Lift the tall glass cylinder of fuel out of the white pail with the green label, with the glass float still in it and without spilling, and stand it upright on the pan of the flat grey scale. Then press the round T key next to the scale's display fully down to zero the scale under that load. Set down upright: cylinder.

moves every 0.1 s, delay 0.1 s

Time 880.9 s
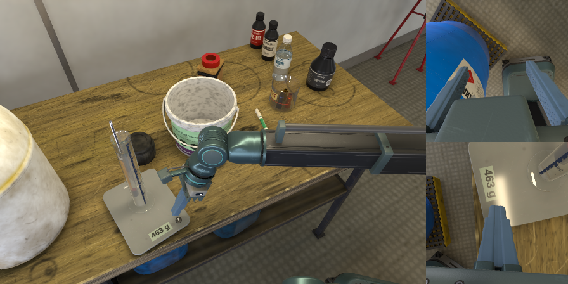C550 R480677345462592487468500595000e529621352 L538683279501600500522499598080e563621276

R501492500
hold
hold
hold
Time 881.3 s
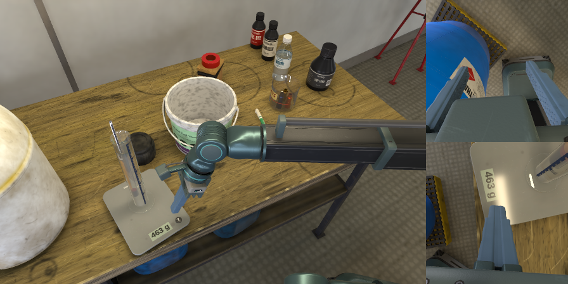C550 R480675345463592487468500595000e529617351 L538680279501600500522499598080e563617276

R511495503500500502540
R521493506499500505540
R530490509498500507540
R533488511497500509540
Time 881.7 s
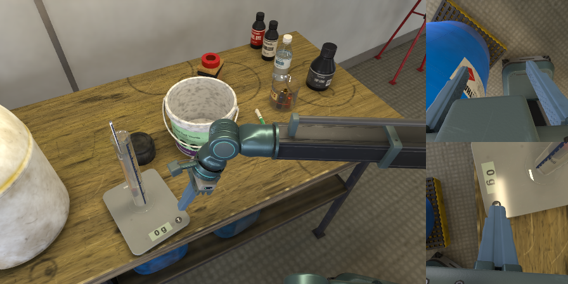C550 R486673347458590486468500595000e535617353 L538680279501600501522499598080e563617276

R529489509497500508540
R521492506498500505540
R511495503499500502540
R504497501500500501540
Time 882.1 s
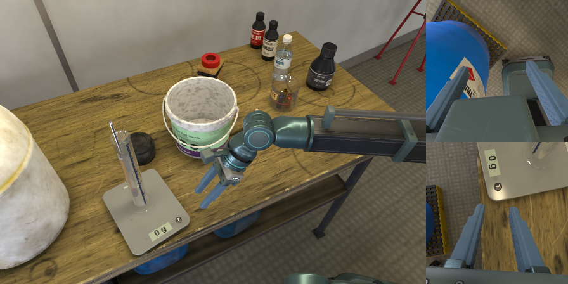C550 R497670350450585483468500595041e553617358 L538680279501600500522499598080e563617276

R501498500500500500532
hold
hold
hold
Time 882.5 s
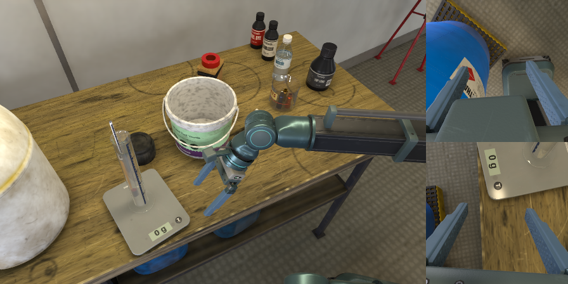C550 R497670350449585483468500595080e554617359 L538680279501600500522499598080e563617276

hold
hold
hold
hold
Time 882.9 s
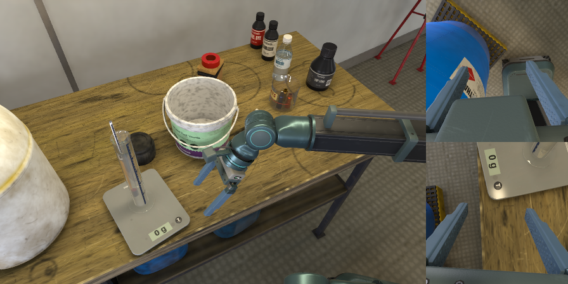C550 R497670350450585483468500595080e554617359 L538680279501600500522499598080e563617276

hold
hold
hold
hold
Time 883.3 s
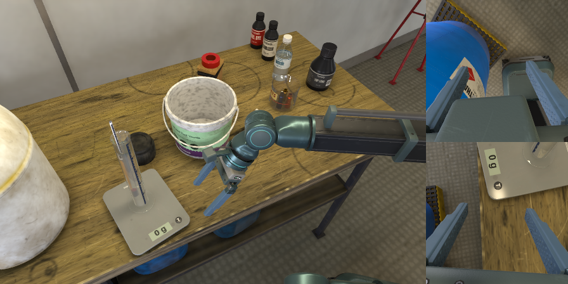C550 R497670350450585483468500595080e554617359 L538680279501600500522499598080e563617276

hold
hold
hold
hold
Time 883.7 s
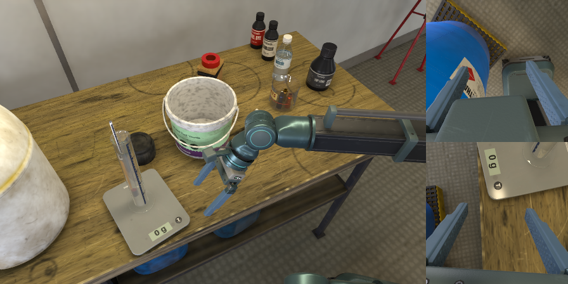C550 R497670350450585483468500595080e554617359 L538680279501600500522499598080e563617276

done
